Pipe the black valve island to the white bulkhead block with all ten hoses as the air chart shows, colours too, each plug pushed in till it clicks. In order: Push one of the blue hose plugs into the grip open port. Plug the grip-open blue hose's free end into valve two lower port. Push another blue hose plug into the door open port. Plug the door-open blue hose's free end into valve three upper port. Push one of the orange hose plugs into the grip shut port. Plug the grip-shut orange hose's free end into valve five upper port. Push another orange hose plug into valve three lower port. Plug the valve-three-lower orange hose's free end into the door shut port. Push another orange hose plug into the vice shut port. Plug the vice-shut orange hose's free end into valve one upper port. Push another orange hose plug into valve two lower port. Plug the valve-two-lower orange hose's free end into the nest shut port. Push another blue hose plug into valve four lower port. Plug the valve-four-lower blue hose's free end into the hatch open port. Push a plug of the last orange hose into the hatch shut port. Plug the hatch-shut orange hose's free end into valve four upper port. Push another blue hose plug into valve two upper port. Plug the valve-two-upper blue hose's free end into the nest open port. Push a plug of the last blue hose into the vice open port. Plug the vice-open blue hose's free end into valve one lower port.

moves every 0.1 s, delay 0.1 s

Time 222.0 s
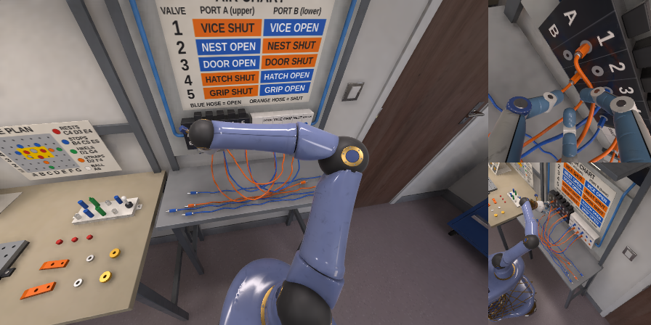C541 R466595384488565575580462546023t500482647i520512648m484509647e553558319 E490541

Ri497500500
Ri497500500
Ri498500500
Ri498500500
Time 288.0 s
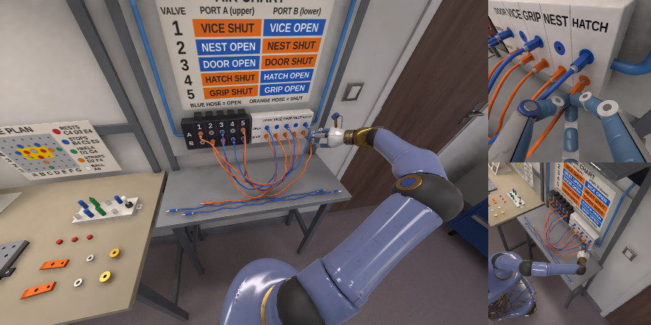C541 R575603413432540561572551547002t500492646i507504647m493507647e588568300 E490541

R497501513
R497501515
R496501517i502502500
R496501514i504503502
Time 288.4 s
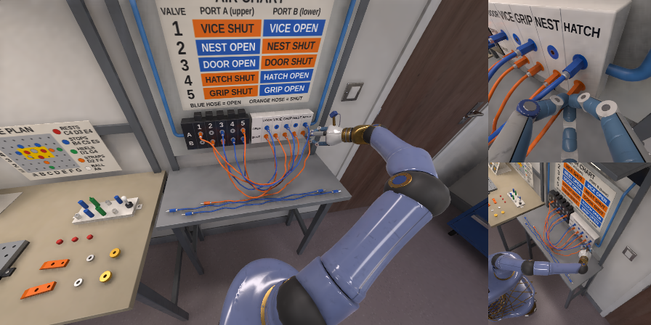C541 R574603417432540561572551547000t500491647i504502644m491503647e587570305 E490541

R496501510i507506504
R496502504i510507506
R497502499i511508506
R498502496i512508506
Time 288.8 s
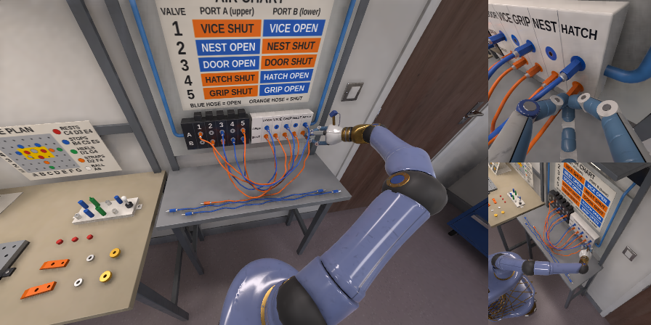C541 R575603416432540561572551547000t500492647i505503645m491504647e587569303 E490541

R499502495
R499501496i510506505
Ri508504504
Ri505502504
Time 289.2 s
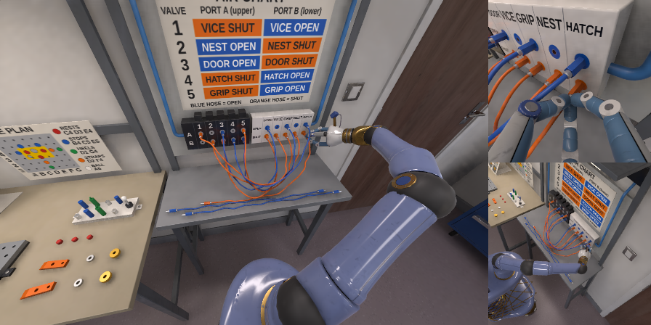C541 R574603415432540562572551547001t500494646i508505647m493506647e587568301 E490541

Ri503500503
Ri502499503
R499501503i502498502
R498500508i502498501
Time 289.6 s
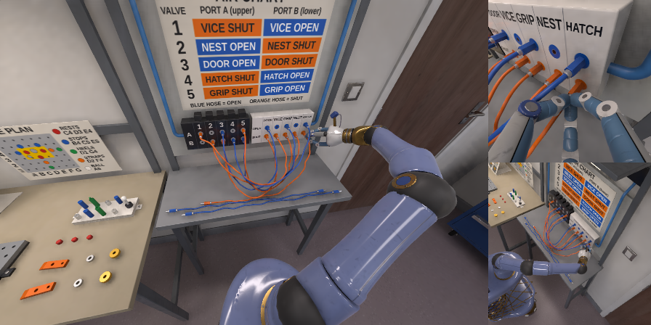C541 R575603415432540562572551547000t500493646i506504647m494505647e587568302 E490541

R497500510i503499500
R496501512
R496502514i503500501
R495502516
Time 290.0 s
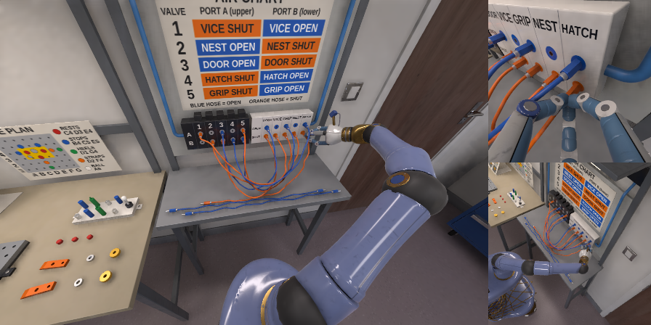C541 R575603418432540561572551547000t500491647i504501645m492502647e587570306 E490541

R494502515
hold
R496503505
R497503499
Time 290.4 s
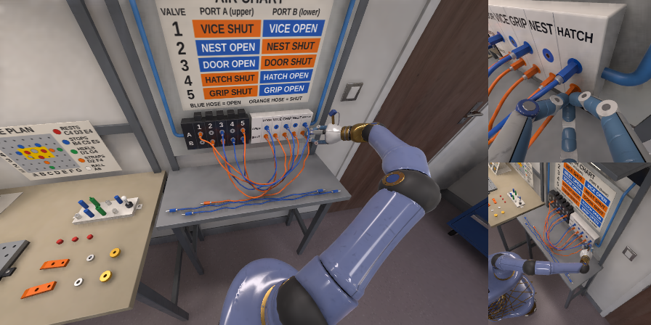C541 R575602418432540561572551547001t500491646i508503647m492504647e587571306 E490541

R497502495
R498502492
Rm507492495
hold
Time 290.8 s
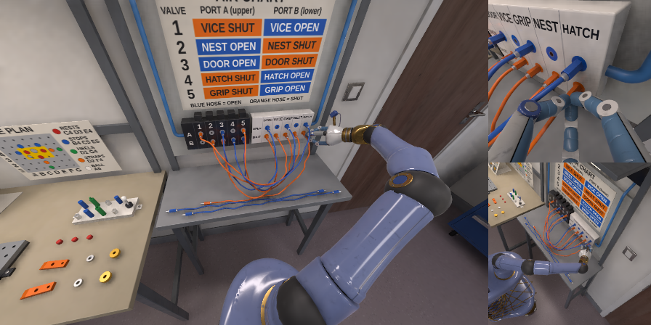C541 R575603415432540562572551547000t500494646i509504648m495505647e587568302 E490541

R499501499
hold
Rt500496501i500501499m496501500
R499500499t500489501i505504499m490505500
R499500500t500485501i506505499m487506501
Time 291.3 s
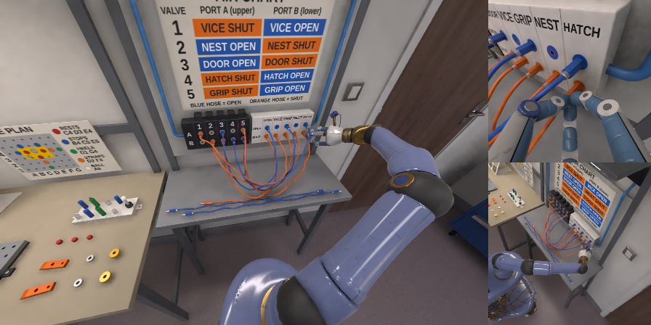C541 R575603415432540562572551547008t500488646i511506647m490506646e587568302 E490541

R499500500t500485501m492504501
R501499499t500490500m497502500
R504497495
R508494490t500498500i501500500m501500500
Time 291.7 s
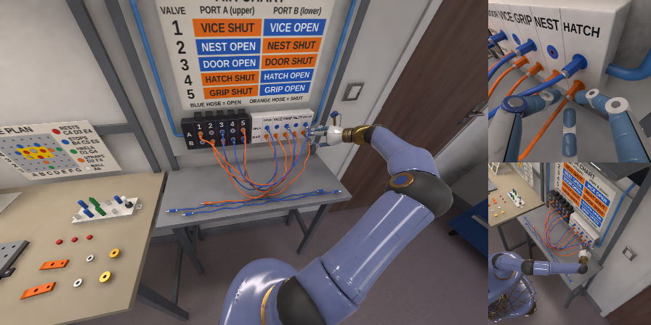C541 R575603415432540561572551547023t500477646i515509647m484509646e587568302 E490541

R520488480t500500501
R531481470t500501501
R533480470t500503501e508497481
R526484476t500505500
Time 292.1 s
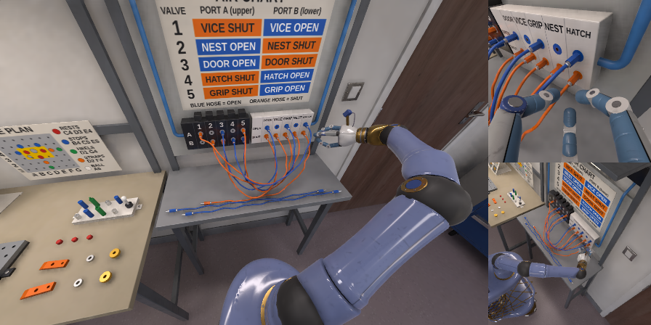C541 R586596405433540562573550546022t500478647i515509647m485509647e589566295 E490541

R515492486
R505497495
hold
hold
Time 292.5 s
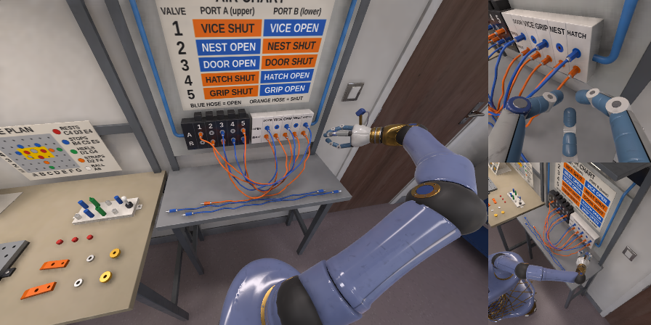C541 R590594401432540562573551547019t500482647i515509647m485509647e590566293 E490541

hold
hold
R501497490501498499500t500499500i501501500m498501500
R500495479502497497500
R491496470504495494500i501501500
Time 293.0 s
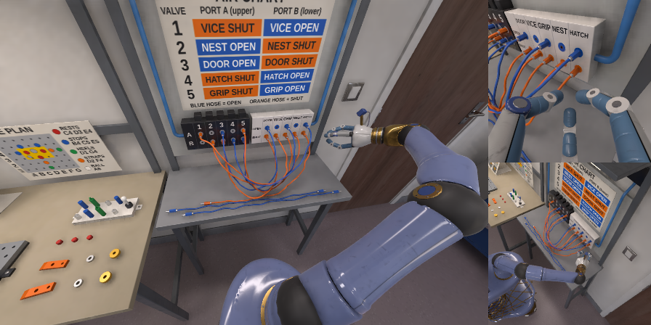C541 R590593397432541561572549549021t500481647i516509647m484510647e590564290 E490541

R479500466505492493500
R469505464505491492500
R464508464505490492500
R459510466505490491500
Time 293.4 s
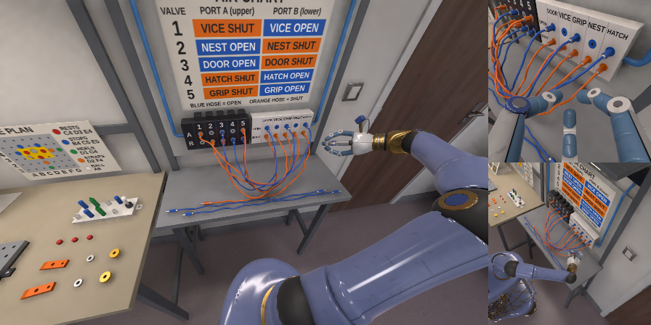C541 R579595383430544557571536560022t500481647i516510647m483510647e584554278 E490541

R458512468505490491500
R456513470505490492500e474481479
R455514472505490492500e473483482
R455515474505491492500
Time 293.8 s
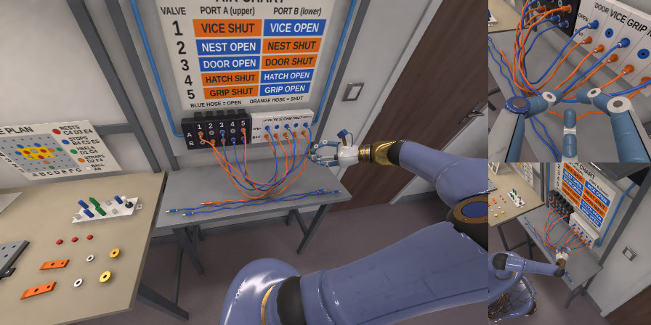C541 R561601370429548551567523571022t500481647i516510647m483510647e572545268 E490541

R454516476505491492500
R453516478505490492500
R454516479505490492500
R460514483504492493500
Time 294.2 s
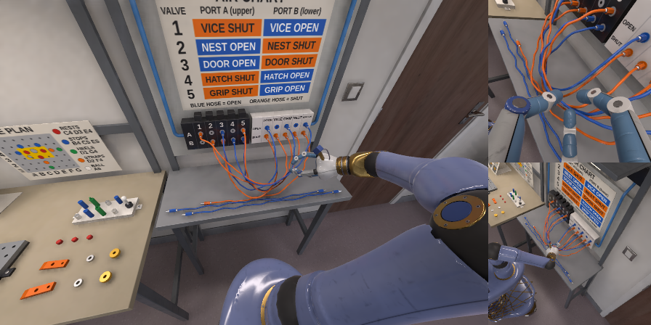C541 R542608360429553546559509580023t500481647i516510647m483510647e555538266 E490541

R468511487503494495500e461490507
R471510489502494495500e444492521
R467514489503493495500e418498537
R457518488504493493500
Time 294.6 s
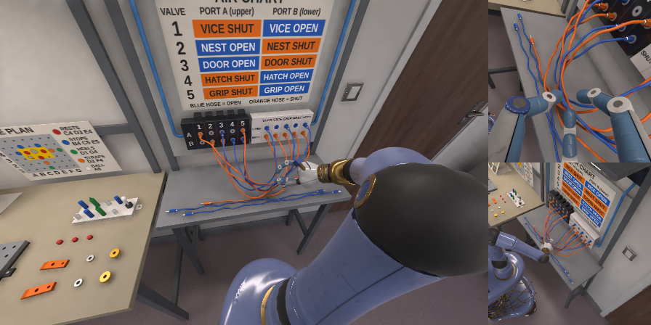C541 R528614355429556543552501585023t500481647i516510647m483510647e529535275 E490541

R452518488505492493500
R450517487505491493500e445511499
R452519490505491493500e454512494
R450520493505491492500e458513489
